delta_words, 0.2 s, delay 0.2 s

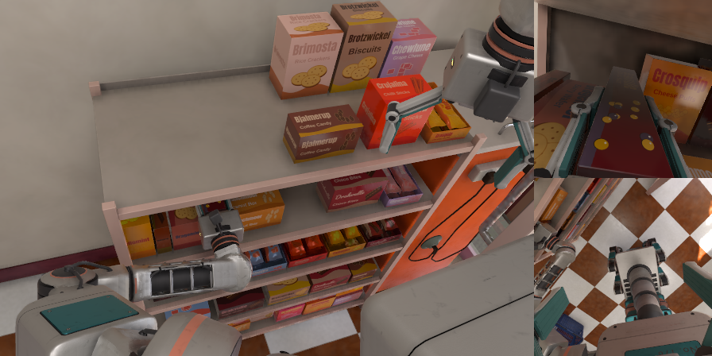R 281 404 379, 0 100 0, 95 0 -32, 144. L -65 861 687, -32 -1 95, 95 0 32, 51. Camera 998, 8 77 64, 99 -11 0

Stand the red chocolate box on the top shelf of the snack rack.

R near 1 open 1 L right 11 up 27 near 32 tipaway 9 tipleft 3 close 2
